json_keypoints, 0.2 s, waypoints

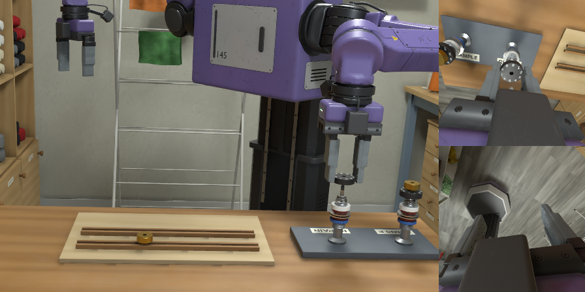R 362 -340 219, 0 0 -100, 0 -100 0, 94. L 365 443 136, 0 0 -100, 73 -68 0, 37. Base. Camera 1221 926 420, -72 -65 -25, -68 73 5
{"right": {"points": [361.7, -340.2, 338.7, 361.8, -283.2, 218.7, 361.8, -397.2, 218.7]}, "left": {"points": [364.8, 442.6, 255.9, 385.7, 423.4, 135.9, 344.2, 462.3, 135.9]}, "base": [0.0, 0.0, 0.000]}

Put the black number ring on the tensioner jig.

{"right": {"points": [361.8, -340.3, 338.6, 361.9, -283.3, 218.6, 361.9, -397.3, 218.6]}, "left": {"points": [364.5, 442.1, 249.7, 371.9, 435.3, 129.7, 357.3, 448.9, 129.7]}}
